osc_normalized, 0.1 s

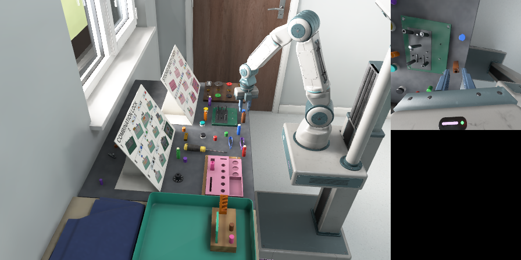R 366 -192 84, 1 0 -100, -97 -24 0, 30. Base. Camera 492 1189 1005, 7 -79 -61, -100 -9 0

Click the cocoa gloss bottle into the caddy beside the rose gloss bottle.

[-0.002, 0.008, -0.069, -0.001, 0.001, 0.021, 0.46, 0.000, 0.000, 0.000]
